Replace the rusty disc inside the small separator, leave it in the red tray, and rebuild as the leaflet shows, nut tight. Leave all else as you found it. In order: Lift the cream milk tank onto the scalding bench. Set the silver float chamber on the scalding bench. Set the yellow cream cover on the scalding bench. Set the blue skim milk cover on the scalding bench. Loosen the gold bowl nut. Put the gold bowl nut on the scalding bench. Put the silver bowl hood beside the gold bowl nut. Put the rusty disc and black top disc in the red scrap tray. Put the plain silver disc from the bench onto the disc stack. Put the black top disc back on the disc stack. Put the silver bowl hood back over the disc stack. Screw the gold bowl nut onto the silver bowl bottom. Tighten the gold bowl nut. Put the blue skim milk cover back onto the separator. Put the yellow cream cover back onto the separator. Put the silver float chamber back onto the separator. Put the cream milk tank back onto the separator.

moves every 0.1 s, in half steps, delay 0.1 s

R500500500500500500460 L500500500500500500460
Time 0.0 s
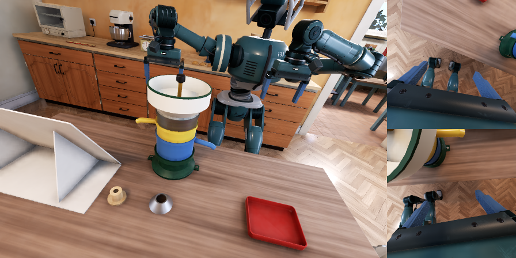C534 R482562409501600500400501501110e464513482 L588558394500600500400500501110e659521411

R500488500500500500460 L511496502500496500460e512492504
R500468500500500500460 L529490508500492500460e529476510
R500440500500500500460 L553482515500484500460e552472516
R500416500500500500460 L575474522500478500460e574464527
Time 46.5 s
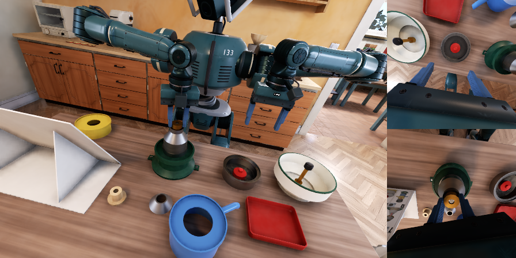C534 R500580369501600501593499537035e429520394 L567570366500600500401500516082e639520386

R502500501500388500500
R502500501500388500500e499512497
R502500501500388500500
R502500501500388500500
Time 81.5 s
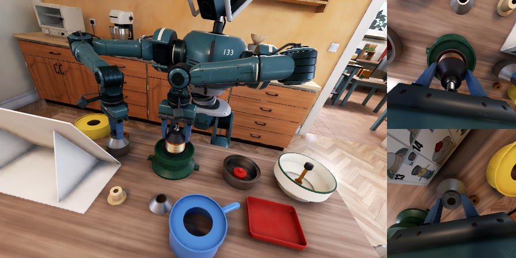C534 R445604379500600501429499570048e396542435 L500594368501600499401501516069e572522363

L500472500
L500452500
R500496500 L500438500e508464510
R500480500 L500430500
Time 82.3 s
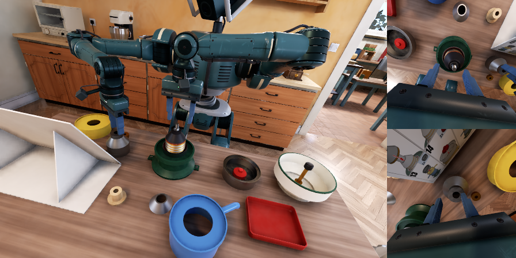C534 R450594374503600496430505571036e397540432 L505572365500600499401500516047e579512366

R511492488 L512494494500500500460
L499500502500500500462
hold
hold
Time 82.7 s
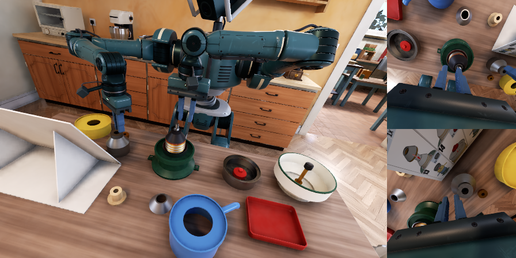C534 R451593372504600495431506572014e398540430 L506571364500600499401500516011e581511366

hold
L486508510500500500540
L471514517500500500540
L468522519501500498540
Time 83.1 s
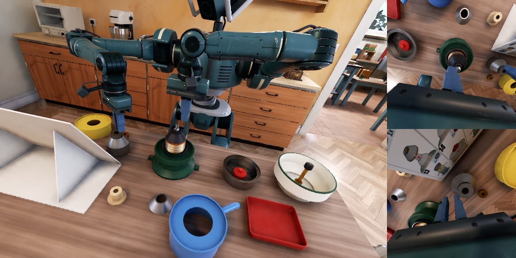C534 R451593372504600495431506572014e398540430 L504573366500600499401500516000e578512366

L473526515501500498540
L484518509502500501540
L495506504501500503540
L500500500500500500540
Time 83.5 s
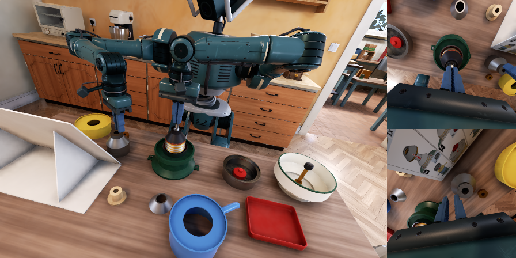C534 R451593372504600495431506572014e398540430 L500577368500600500401500516012e574514365

L500498500500500500540
L500498500500500500540
L502500501500500500540
L502500501500500500540
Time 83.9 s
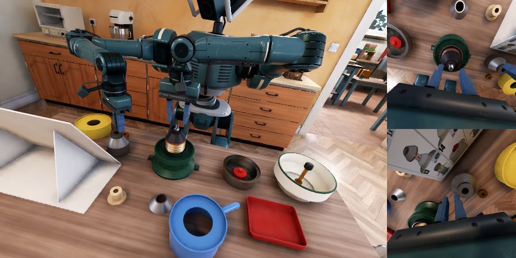C534 R451593372504600495431506572014e398540430 L500576368500600500401500516048e574514365

L500500500500500500534
hold
hold
hold
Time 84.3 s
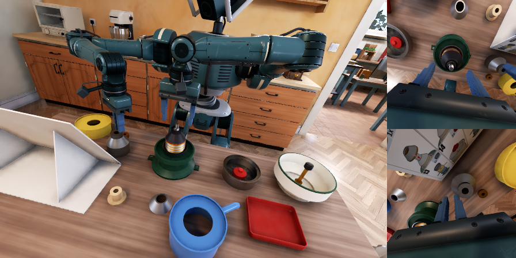C534 R451593372504600495431507572014e398540430 L500576368500600500401500516082e574514365

hold
L499524502
L499548504498500499500
L501566503
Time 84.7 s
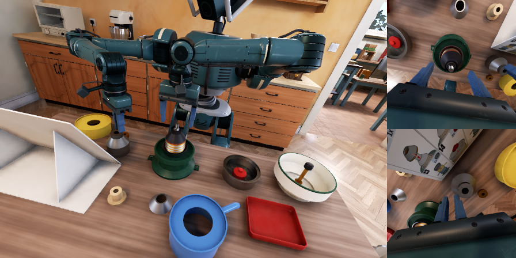C534 R451593372504600495431506572014e398540430 L500581368500600500401500516082e573516365

L500570500
L500560500
L500540500
L500520500
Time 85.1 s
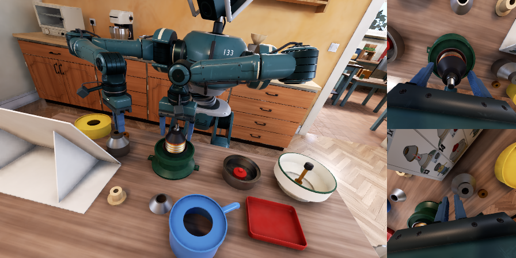C534 R451593372504600495431506572014e398540430 L500594368501600500401501516082e572522363

hold
hold
L500498500500500500460
L500498500500500500460
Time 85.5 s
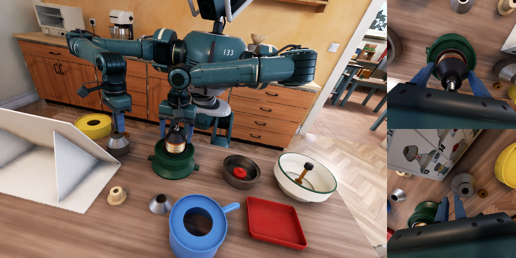C534 R451593372504600495431507572014e398540430 L500594368501600500401501516072e572523363

L500500500500500500460
L500500500500500500490
L500498500500500500490
L500486500500500500490
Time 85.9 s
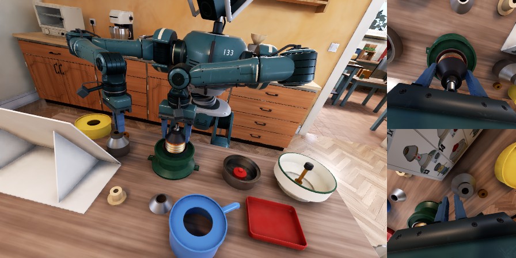C534 R451593372504600495431506572014e398540430 L500594368501600500401501516069e572522363

L500472500
L500454500e504470508
L500438500
L500430500
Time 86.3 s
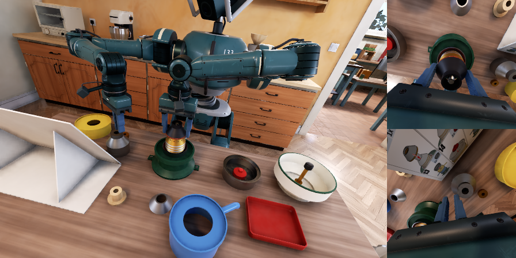C534 R451593372504600495431506572014e398540430 L500585368500600499401500516069e573517364

R502498497 L505432496
R516498484495502497500 L527440482
R533498467490504493500 L551456465
R555498445485508490500 L572486452
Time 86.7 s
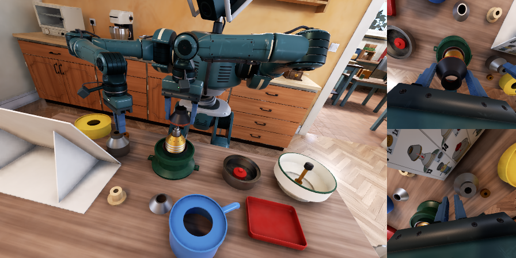C534 R454593369506599491432511572014e399540428 L505572365500600499401500516069e580512365

R570496429480510486500 L582514445
R579496421479510485500 L585532444e579518498
R580496419477510484500 L582536445e574520502
R580494419477512484500 L579540445500500500500e568526503
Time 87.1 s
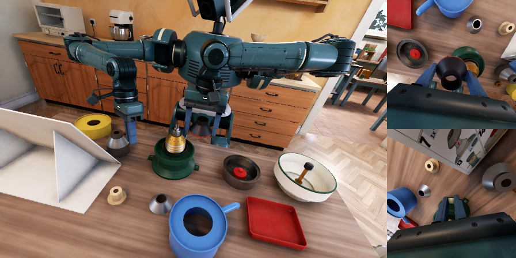C534 R470592353515596476439528574014e405542415 L523577353500600500401500516069e596516365

R580494419478512482500 L579544445e564530505
R580496419476510481500 L581544446e562528509
R578502422478510482500 L580544448e558530511
R572522428480508484500 L578542447e553530512
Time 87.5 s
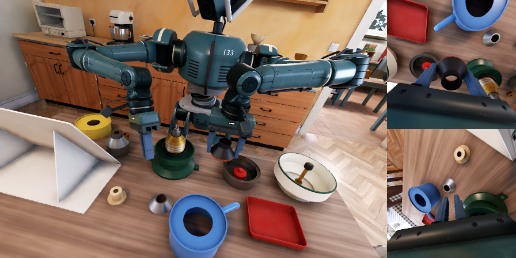C534 R487592336524588460450547573014e414545403 L540587341500600500401500516069e610522367

R562542438481506485500 L578544447e547528513
R542550456488504489500 L579544445e541522514
R523544474493504493500 L578544447
R507526490 L577546448
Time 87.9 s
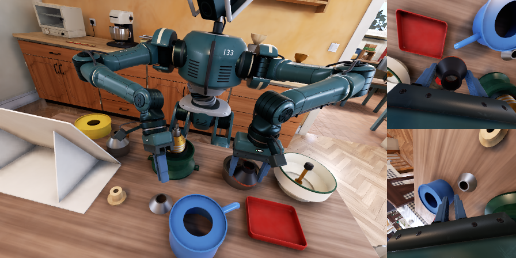C534 R497601326529582452457557571014e421552398 L557597330500600500401500516069e619528369

R501510498 L577548448
L576550450
L569552453
L554546464
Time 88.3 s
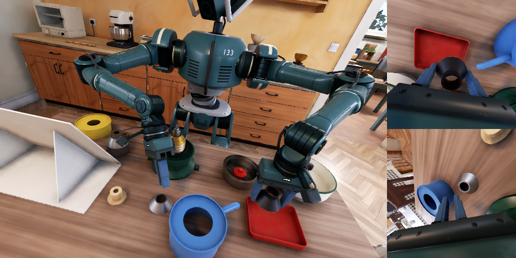C534 R497602326529582451458557570014e421553398 L573608319500600500401500516069e623535371

L537534474
L519516486
hold
hold
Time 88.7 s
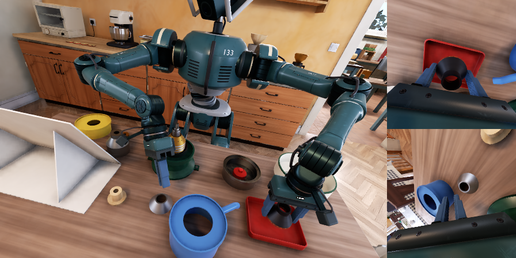C534 R497602326529582451458557570014e421553398 L578612316501600500401501516069e624537371

hold
R497522498 L500514507
R496546495 L501530513
R496564492 L500538510502500501500
R498564492501500498500 L501536503
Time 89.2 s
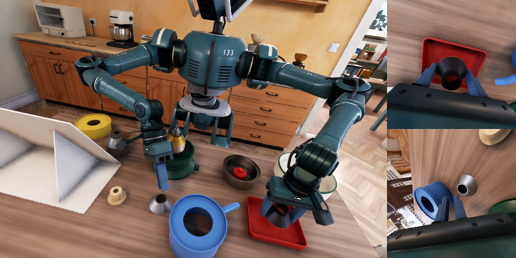C534 R496608325529582451458557570014e422557398 L578616318501600500401501516069e624539371

R502550489 L500530500
R505534489 L500522500
R506516492 L500510500
hold
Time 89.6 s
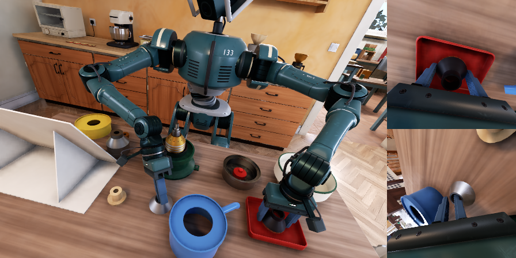C534 R497618323530582451459557571014e425561398 L578622318500600501401500516069e623542371

hold
R498500499500500500486
R498500499 L500500500
L498502499
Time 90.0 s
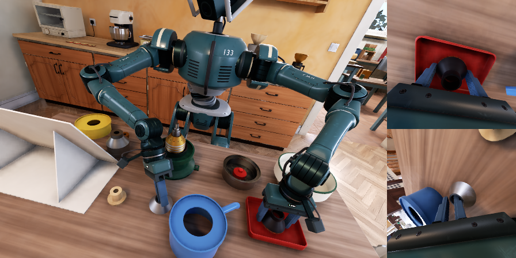C534 R497618322530582451459557571008e425561398 L578622318500600501401500516069e623542371

hold
L500500500500500500513
hold
hold
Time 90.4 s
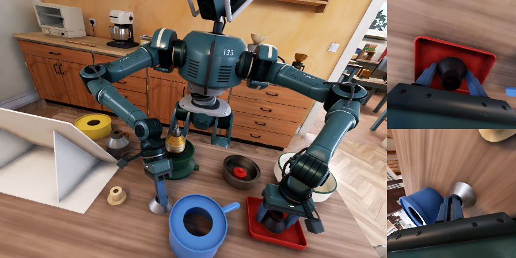C534 R497618322530582451459557571007e425561398 L578622318500600501401500516079e623542371

hold
R500498500
R500488500
R500474500
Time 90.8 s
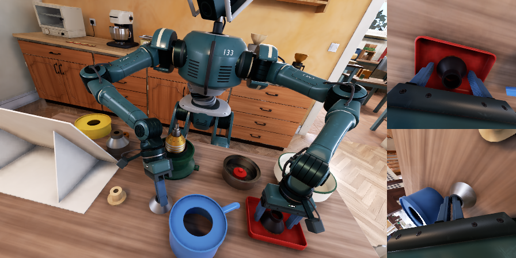C534 R497618322530582451459557571007e424560398 L578622318500600501401500516082e623542371

R500458500e492472497
R499442502 Le500494500
R490426510500498500500
R479414524500496500500
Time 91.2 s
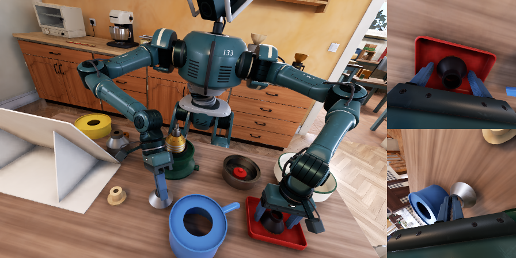C534 R497608323530582451458557571007e422553398 L578622318500600501401500516082e623541371

R463418540500494500500
R452430552502492501500
R441450564502492501500
R434468571502490501500
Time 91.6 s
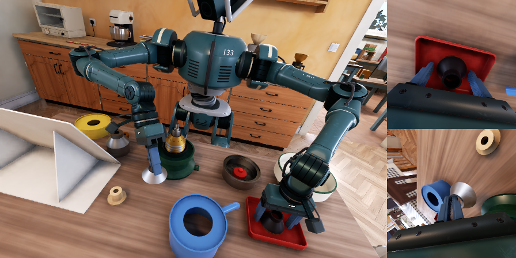C534 R488591332532582452455557568006e411546408 L578622318500600501401500516082e623541371

R429482575501490498500
R428488577501488498500
R430494578502488501500
R430496578502488501500
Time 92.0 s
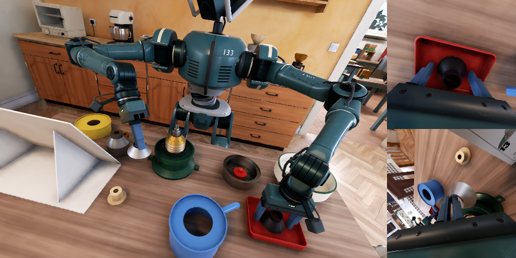C534 R473587348536582455450557565007e399544428 L578622318500600501401500516082e623541371

R427502578500490500500
R428506577500490500500
R429512575500488500500
R434518571501490498500
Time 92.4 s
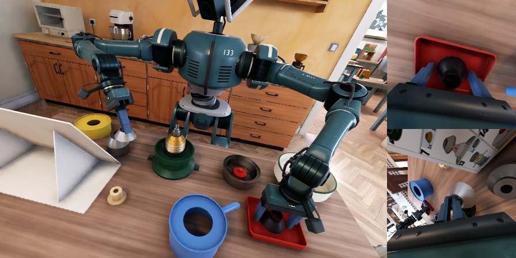C534 R458587365538582457444557560007e393542453 L578622318500600501401500516082e623541371

R449520557501492498500
R464518541502494501500
R481510521
hold
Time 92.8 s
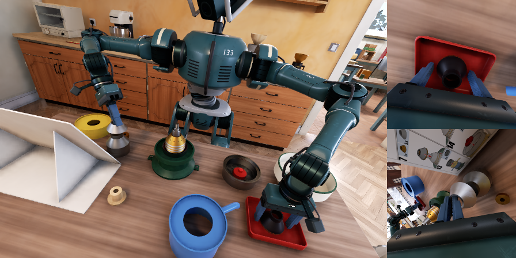C534 R448591376541582460441557557007e394540466 L578622318500600501401500516082e623541371

R498500499
hold
R498504499
R498520499497500498500
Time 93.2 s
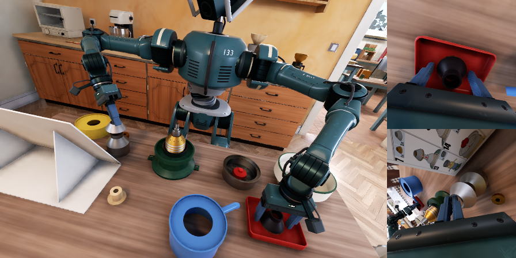C534 R448591376541582460441557557007e394540466 L578622318500600501401500516082e623541371

R498536499495500497500
R498536499
R500528500
R502516501
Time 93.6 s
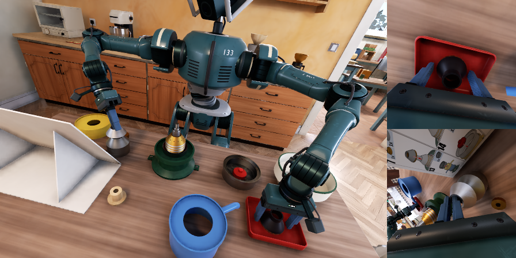C534 R447598375542580458442559556007e394541466 L578622318500600501401500516082e623541371

R500506500500500500510
R500500500500500500507
hold
hold
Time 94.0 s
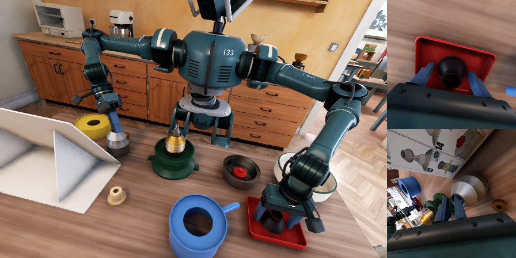C534 R448598375542580458442559556013e394541466 L578622318500600501401500516082e623541371

hold
R494496505
R489488509
R489480509
